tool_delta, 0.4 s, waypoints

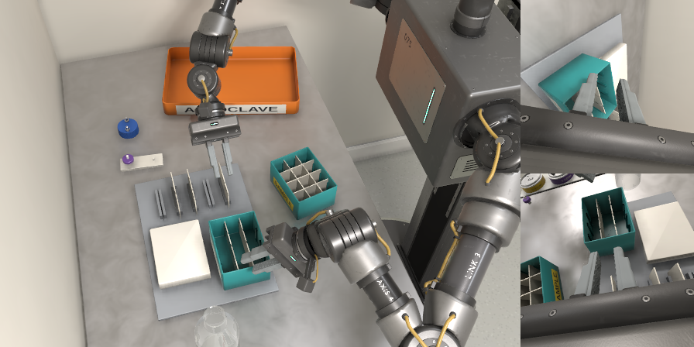R -79 1027 827, 21 57 -80, -97 0 -26, 19. L -10 1046 601, -77 63 5, -61 -77 21, 28. Camera 1174, 0 78 62, 100 0 0

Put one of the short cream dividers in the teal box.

R433492488501498500500 L501500500500500500500
